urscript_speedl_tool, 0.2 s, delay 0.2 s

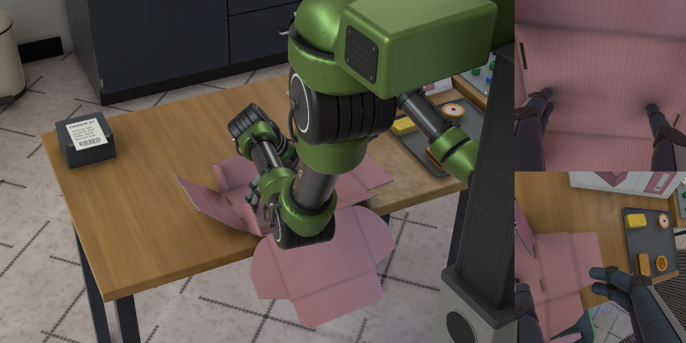R 236 1080 1511, 24 87 44, 86 -40 31, 78, tips 0 -101 129, 12 -6 137, -12 -6 136. L 33 1194 1425, -1 100 0, 90 1 44, 126, tips 0 75 145, 12 -74 146, -12 -74 146. Base. Camera 2009, -1 62 79, 100 1 0

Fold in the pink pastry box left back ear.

speedl(in_tool([-0.203, 0.070, -0.064, 0.01, 0.54, 0.01]), a=5) # right
rq_move(98) # right
set_thumb([0.000, 0.000, 0.000]) # right
set_index([0.000, 0.000, 0.000]) # right
set_middle([0.000, 0.000, 0.000]) # right
speedl(in_tool([-0.002, 0.001, -0.002, 0.00, 0.00, 0.00]), a=5) # left
rq_move(17) # left
set_thumb([0.000, 0.000, 0.000]) # left
set_index([0.000, 0.000, 0.000]) # left
set_middle([0.000, 0.000, 0.000]) # left
set_base([0.000, 0.000, 0.00])
